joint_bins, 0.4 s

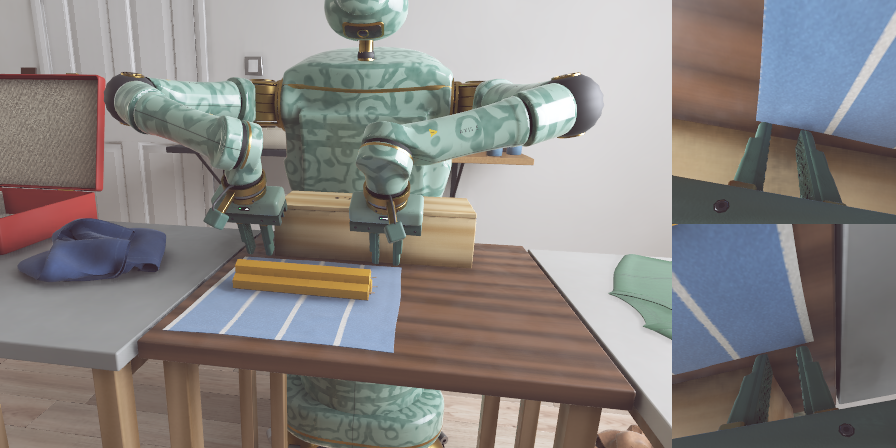R joints 111 35 -104 103 -100 107 -149, 446 -146 23, -45 0 -89, -1 -100 0, 24. L joints 111 23 -104 97 149 -103 101, 444 78 21, -46 0 -89, -1 -100 1, 24. Torso joints 152. Base. Camera 1188 120 272, -95 -17 -26, -18 98 2

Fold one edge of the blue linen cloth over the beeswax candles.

125 128 127 129 127 125 129 55 126 128 128 129 125 130 128 55 128 128 128 128
